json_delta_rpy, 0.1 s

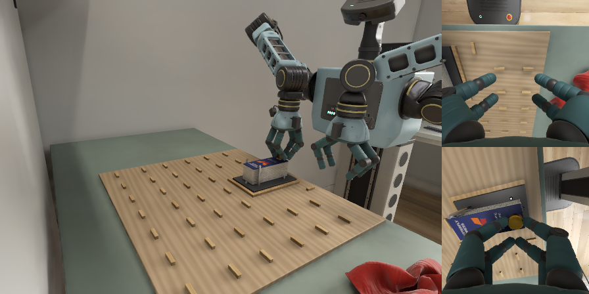R 365 -19 95, 0 0 -100, -98 19 0, 20, tips 19 -18 131, 19 18 131, -19 7 127, -19 -8 128. L 380 178 115, 0 0 -100, -1 100 0, 54, tips 19 35 118, 19 -35 118, -19 -35 118, -19 35 118. Base. Camera 928 516 357, -51 -80 -31, -85 53 3

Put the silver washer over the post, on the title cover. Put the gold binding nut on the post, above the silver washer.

{"right": {"position": {"x": 2.9, "y": -3.2, "z": -0.3}, "rotation": {"roll": 0.1, "pitch": -0.1, "yaw": -12.5}, "grip": 0.05}}
